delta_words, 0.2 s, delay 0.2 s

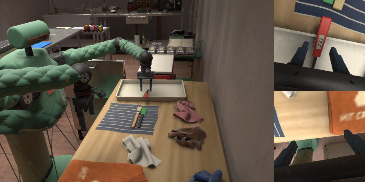R -231 529 783, 0 100 0, -9 0 -100, 110. L 31 664 1314, -2 98 -20, -99 0 13, 50. Base. Camera 746, -2 46 89, 100 4 0

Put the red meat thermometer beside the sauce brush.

R right 1 near 1 tipaway 0 L right 1 down 34 away 2 tipnear 2 B500500500
